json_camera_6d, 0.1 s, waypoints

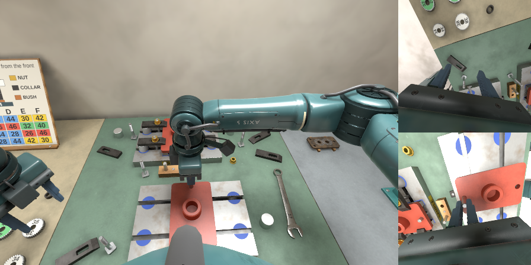R -22 119 513, 0 72 69, 7 69 -72, 10. L -326 162 402, 0 72 69, 45 -62 64, 61. Base. Camera 1406, 0 -72 -69
{"right": {"position": [-0.022, 0.119, 0.513], "rotation": [0.998, -0.045, 0.047, 0.065, 0.691, -0.720], "gripper": 0.010}, "left": {"position": [-0.326, 0.162, 0.402], "rotation": [-0.894, -0.309, 0.324, 0.448, -0.622, 0.642], "gripper": 0.061}, "base": [0.000, 0.000, 0.000]}

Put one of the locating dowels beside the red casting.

{"right": {"position": [-0.022, 0.138, 0.532], "rotation": [0.998, -0.039, 0.051, 0.064, 0.688, -0.723], "gripper": 0.000}, "left": {"position": [-0.326, 0.162, 0.402], "rotation": [-0.894, -0.309, 0.324, 0.448, -0.622, 0.642], "gripper": 0.061}, "base": [-0.001, 0.000, 0.000]}
